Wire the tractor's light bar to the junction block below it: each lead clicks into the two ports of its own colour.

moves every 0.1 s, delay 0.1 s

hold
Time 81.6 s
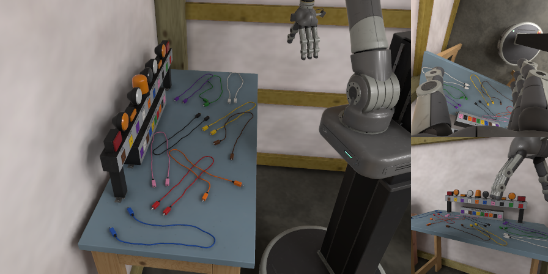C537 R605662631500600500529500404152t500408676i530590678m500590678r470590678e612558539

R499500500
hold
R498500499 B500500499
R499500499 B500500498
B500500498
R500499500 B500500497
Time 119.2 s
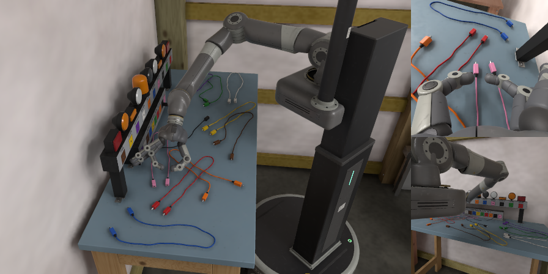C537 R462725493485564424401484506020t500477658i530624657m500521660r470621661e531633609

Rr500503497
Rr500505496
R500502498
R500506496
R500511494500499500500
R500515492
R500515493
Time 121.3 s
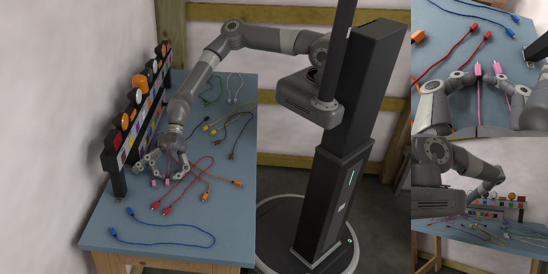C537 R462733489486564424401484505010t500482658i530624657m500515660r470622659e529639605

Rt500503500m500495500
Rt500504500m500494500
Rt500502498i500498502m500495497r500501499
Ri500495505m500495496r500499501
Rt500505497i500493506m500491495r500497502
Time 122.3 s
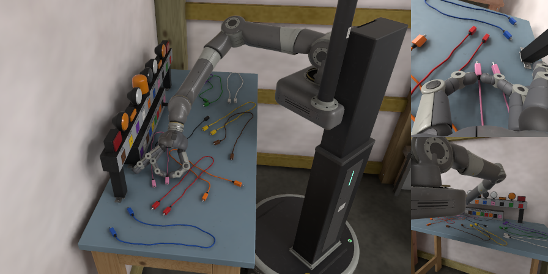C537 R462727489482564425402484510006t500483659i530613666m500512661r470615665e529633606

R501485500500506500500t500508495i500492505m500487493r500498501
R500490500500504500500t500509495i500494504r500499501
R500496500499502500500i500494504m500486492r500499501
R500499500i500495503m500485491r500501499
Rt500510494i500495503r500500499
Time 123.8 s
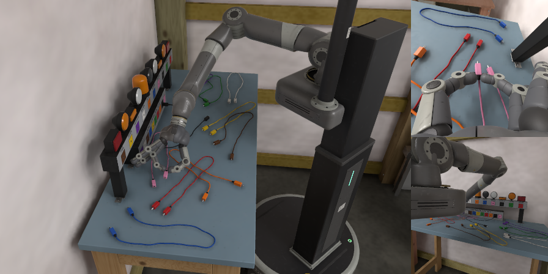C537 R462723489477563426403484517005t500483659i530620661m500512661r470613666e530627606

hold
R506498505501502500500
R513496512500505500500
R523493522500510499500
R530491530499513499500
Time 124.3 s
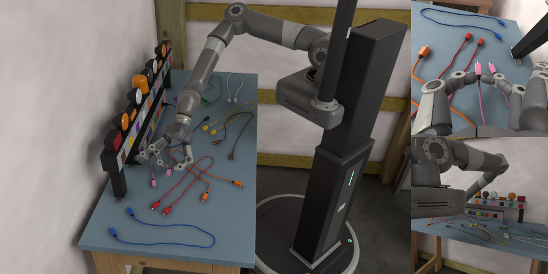C537 R468721495471564428404485525005t500483659i530618663m500512661r470618663e533619610

R533490536499515499500
R532490540499517498500
R527490543499518498500e528466515
R521491547498519498500e529472516
R513491549498520499500e530480518
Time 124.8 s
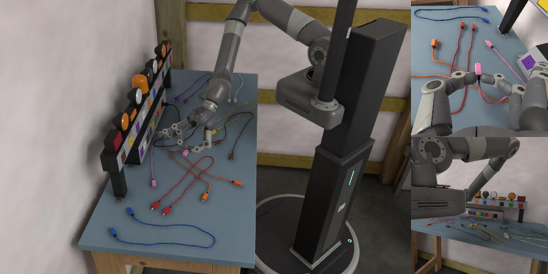C537 R483716518450563440418488556005t500483659i530618663m500512661r470618663e549600620

R506492550498520499500e529485517
R500493551498520499500e528487515
R494493552498520499500e526489513
R491494552499519499500e524491511
R490495552499519499500e521493509
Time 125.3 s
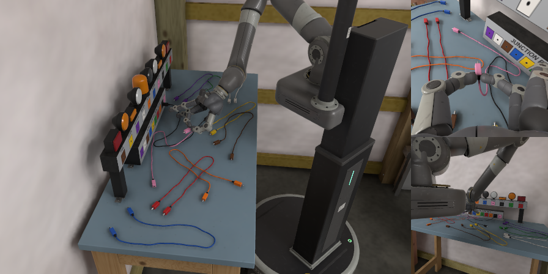C537 R482711548432562461445492583005t500483659i530618663m500512661r470618663e564593628

R489497552498519500500e518495508
R489499552498519500500e515497507
R490501552499518500500
R491503552499517500500
R491506552499516500500
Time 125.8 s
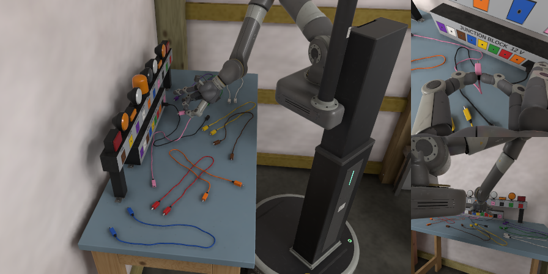C537 R476711578423562485477496597005t500483659i530618663m500512661r470618663e573592633

R491508552499516500500
R491510551499515501500
R491511550499515501500
R490512549498515501500
R489513545498514501500
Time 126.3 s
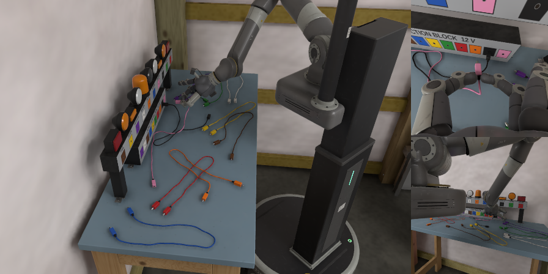C537 R470717606421561505506500600005t500483659i530618663m500512661r470618663e577599638

R486513535497513501500
R483512524496512502500
R485509511497509502500
R489505503498506501500
R494502500
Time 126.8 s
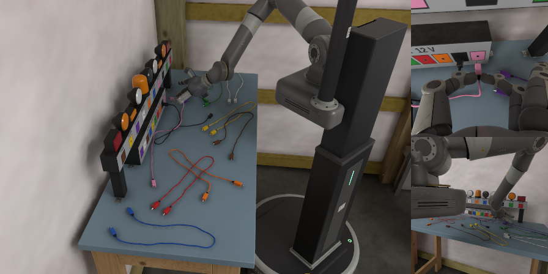C537 R462723618422560517525506597005t500483659i530618663m500512661r470618663e573607639

hold
hold
hold
hold
hold
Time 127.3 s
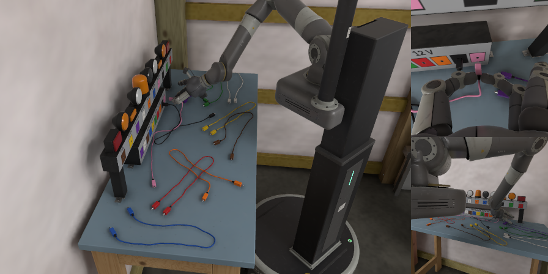C537 R462723618422560517525506597005t500483659i530618663m500512661r470618663e573607639

hold
hold
hold
R499500501499499499500
R496500502498499497500
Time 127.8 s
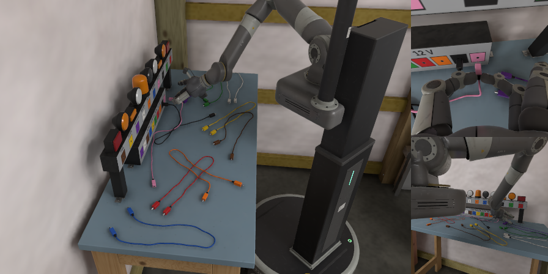C537 R462723618422560516525506597005t500483659i530618663m500512661r470618663e573607639

R494501503498498495500
R492501503498497495500
R492500502500498500500
R494500501501499505500
R497501501501500507500
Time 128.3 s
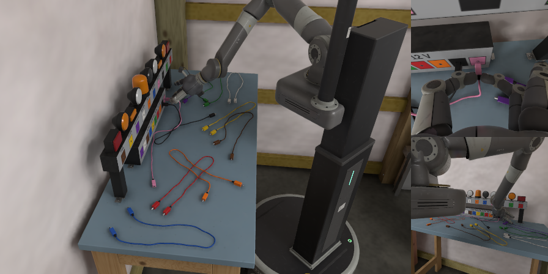C537 R458724619423562513522508597005t500483659i530618663m500512661r470618663e571607638

R497499500502500507500
R498500500501500505500
R499500500
hold
hold
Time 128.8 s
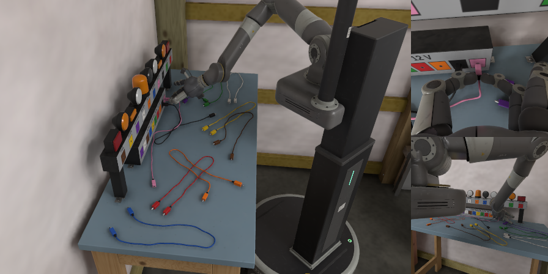C537 R458723620418556513521508597005t500483659i530618663m500512661r470618663e575613641

R498500500i500505496r500504496
R496500500
R493501500r500504496
R490502500501499500500i500504496
R489502500i500504496r500505496
R489502500i500504496
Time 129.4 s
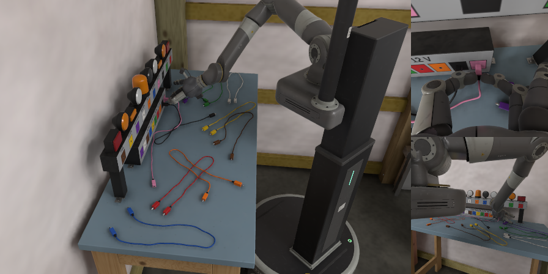C537 R456724620418556513521507598006t500484658i530622659m500513661r470617663e573613641

R487502501
R486502501500500500500
Rr500504496
Ri500504496r500504496
Rr500504496
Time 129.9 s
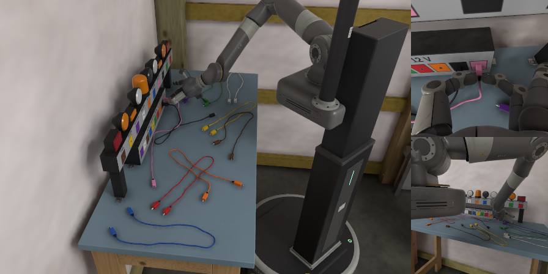C537 R456724619418556512520508598006t500484657i530623659m500514660r470622659e573614641

hold
Rt500507496i500503497m500487494r500503497
Rt500503499i500501499m500495498r500501499
Rt500499500i500501500m500500501r500501500
Rt500497501m500501501
Rt500495501i500501499m500503501r500501499
Rt500494502i500500501m500504501r500500501
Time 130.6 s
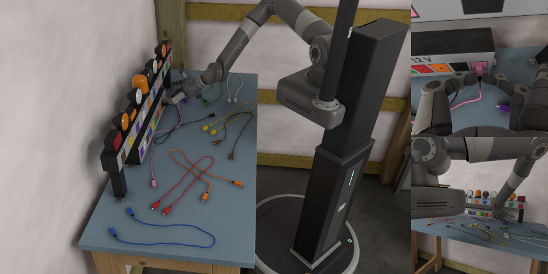C537 R455723620418556511519508598008t500484656i530623659m500515659r470622659e573614641

Rt500488501i500501499m500512501r500501499
Rt500480501i500501499m500522501r500501499
R500504500t500474510m500527514
Rt500454519i500504496m500527518r500504496
R501504496t500484515i500504497m500490497r500504496
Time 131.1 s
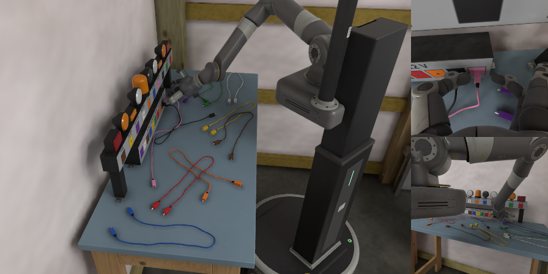C537 R453723622418556513520508598056t500465662i530621660m500544672r470621660e572614641

R507505493t500506497m500486488
R508506490t500512490m500487486
R507506492m500495494
R505503498t500503494m500494499r500504496
R505498499t500498497m500495500
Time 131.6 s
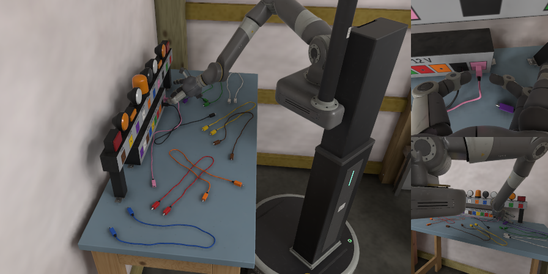C537 R456723619418556512520508598032t500473659i530625657m500528660r470620661e574613641

R509492499501499500500t500498499m500495500
R515485498502495499500t500502501m500495500
R520482494504490498500t500504500m500497499
R522485484504484497500t500501500m500499500
R522489473504478498500t500501500m500498500
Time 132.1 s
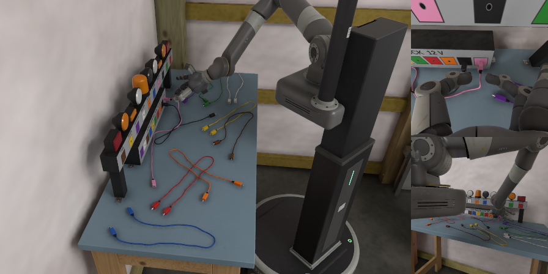C537 R465716616419558503506502600025t500474658i530625657m500522660r470620661e582604641

R522494462504474499500t500504498i500496504m500491496r500502498
R521498455503471499500t500504500i500501500m500498500r500505496
R520501451502470499500t500504499i500498502m500495498r500504497
R520501449501470500500t500499501i500501499m500504502r500505496
R520501449501470500500t500501501i500501499r500504496
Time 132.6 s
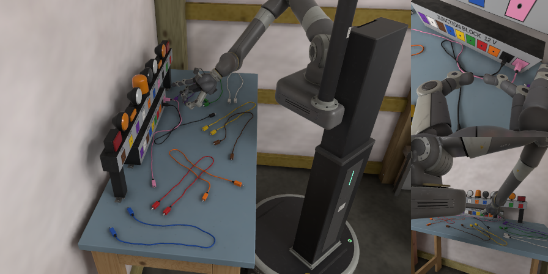C537 R477715590428560465454496589017t500477657i530623658m500517658r470623659e595609646

R520501450501469500500r500502498
R520502450501470501500t500501500i500502498r500502498
R520502450501470501500r500504496
R519501450501470501500r500504496
R518501449501470501500i500503497
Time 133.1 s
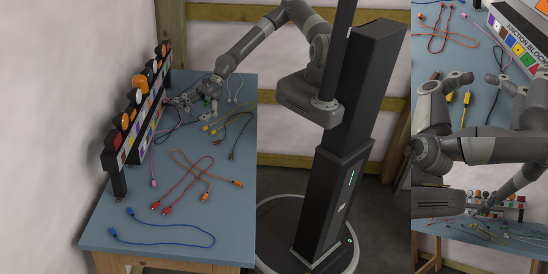C537 R489716562456561434414492550020t500477658i530623659m500521660r470622659e595626650

R519502449501470501500e470523495
R519503449501470501500
R519502450500471501500
R519503450500471501500
R519504450501471501500
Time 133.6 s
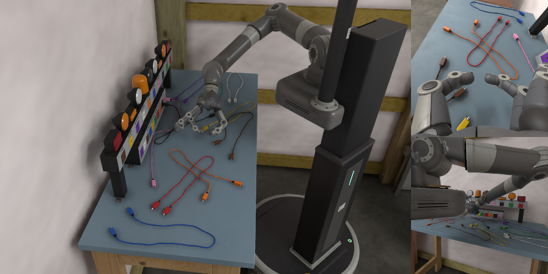C537 R501717534497562421401489495020t500477658i530623659m500521660r470622659e574635644

R519505449501471502500
R519505449500471502500e447510468
R519506450500472501500e447510463
R519508451500472502500e447509456
R519508451500472502500e450506452
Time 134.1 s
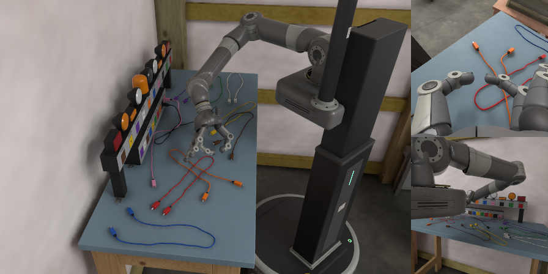C537 R513721506537563432419486443020t500477658i530623659m500521660r470622659e544640624

R518507455500475502500e455504449
R516506461500478501500e464507452
R511504473500484501500e476505464
R506503484500491501500e487501479
R503501494e494500490
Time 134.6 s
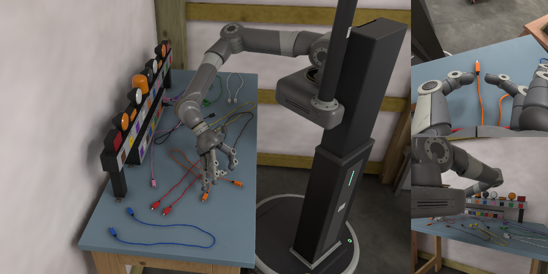C537 R521724488558564449445484418020t500477658i530623659m500521660r470622659e527642602

hold
R500500500499500500500
hold
hold
R502504499
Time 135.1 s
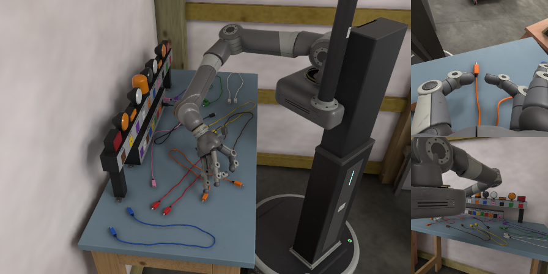C537 R521724487559563449446484418020t500477658i530623659m500521660r470622659e527642601

R504510497
R506515496501500500500
R507517495
R505514496
R502508499
